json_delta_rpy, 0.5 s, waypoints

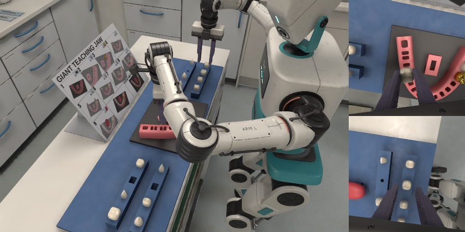R 359 -273 116, 1 0 -100, -99 13 -1, 41. L 465 122 118, -1 0 -100, 20 -98 0, 30. Base. Camera 298 786 799, 13 -70 -70, -98 -19 0

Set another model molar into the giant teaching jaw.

{"right": {"position": {"x": 0.4, "y": 0.0, "z": -0.2}}, "left": {"position": {"x": 0.4, "y": -0.5, "z": -10.9}, "rotation": {"roll": -0.2, "pitch": -0.1, "yaw": 0.1}, "grip": 0.00}, "base": {"forward": 0.0, "left": -0.1, "turn_left": 0.0}}
